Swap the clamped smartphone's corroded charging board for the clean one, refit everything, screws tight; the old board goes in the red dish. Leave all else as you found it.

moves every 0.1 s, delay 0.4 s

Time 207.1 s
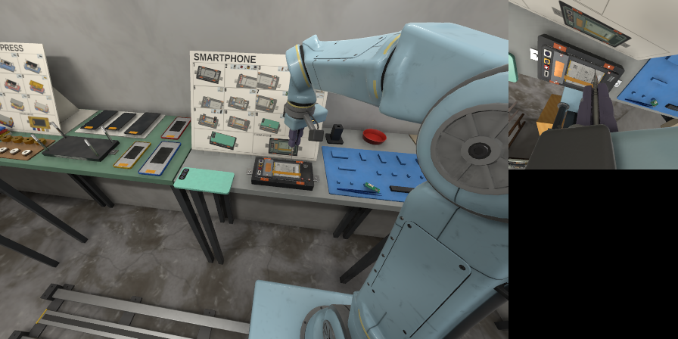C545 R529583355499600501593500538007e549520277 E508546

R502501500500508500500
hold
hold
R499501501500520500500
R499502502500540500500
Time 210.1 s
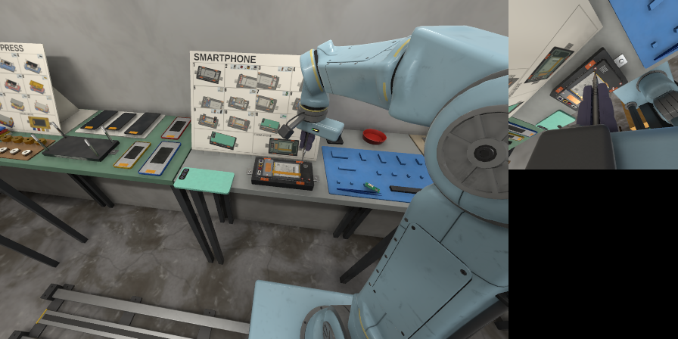C545 R536585355500600501590500457007e549520275 E508546

R501505499499451500500
R501505499499451500500
R501505498500451500500
R501505498500451500500
R502505499499451500500
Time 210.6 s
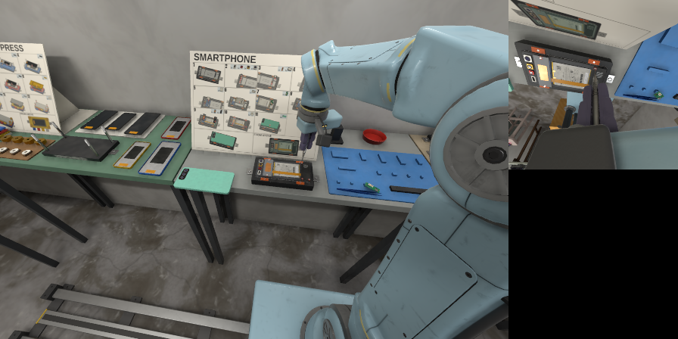C545 R536585354500600501589500546007e550520275 E508546

R502505500498452500500
R502505500499451500500
R502505500499451500500
R502505500499452500500
R502505501499451500500
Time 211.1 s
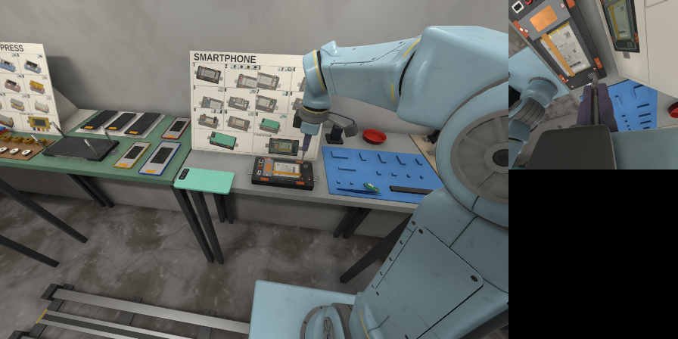C545 R537585354499600501518499598007e551520274 E508546

R501503501499458500500
R501498501498477500500
R500495500
R500495500
hold
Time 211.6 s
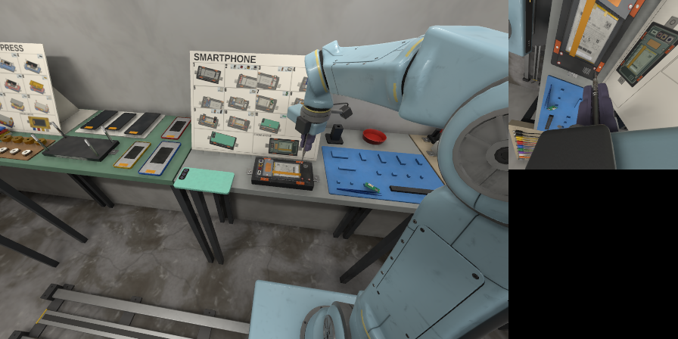C545 R537585354499600501441499581007e551520275 E508546

hold
R500502500500520500500
R499503499501540500500
R498502499501547499500
R498501499500547499500
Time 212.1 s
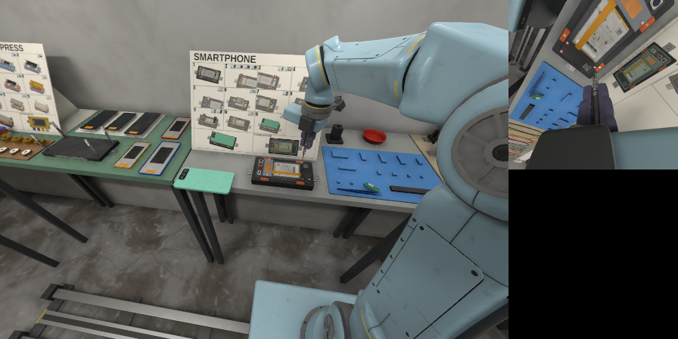C545 R537583354499600499426500567007e551520275 E508546

R499501500500548500500
R499500499501548500500
R499500499501548500500
R498500500500547500500
R498500501500547500500
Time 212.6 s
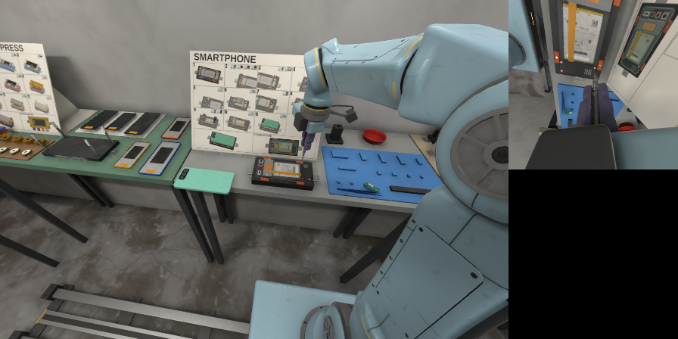C545 R537585354499600500492500600007e551520275 E508546

R499500501500548500500
R499500501500548500500
R499500502500547500500
R500500502500547500500
R500500502500548500500
